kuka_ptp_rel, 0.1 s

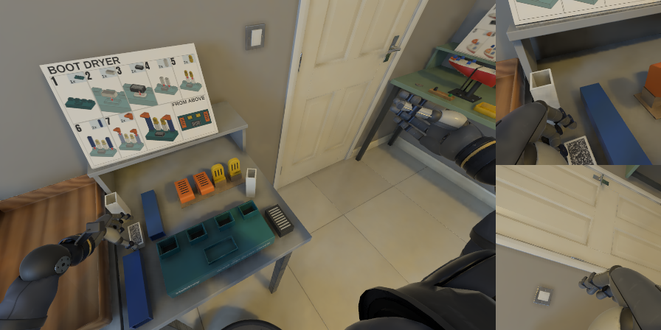R joints -11 25 67 142 70 -67 99, 377 -442 429, 83 52 17, 55 -78 -29, 96, tips 15 -12 123, 21 106 124, 4 106 125, -13 107 122, -28 104 102. L joints 2 35 -12 112 37 -57 42, 509 214 49, 9 -49 -87, -99 -17 -1, 62, tips 15 6 124, 15 -99 125, 6 -43 74, -10 -40 66, -22 -39 60. Torso joints 728. Base. Camera 126 -26 640, 65 -23 -73, -33 -94 0

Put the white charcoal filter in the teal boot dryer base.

L: PTP_REL {A1 -0.11, A2 -0.34, A3 -0.27, A4 -0.53, A5 -0.33, A6 0.55, A7 -0.20}
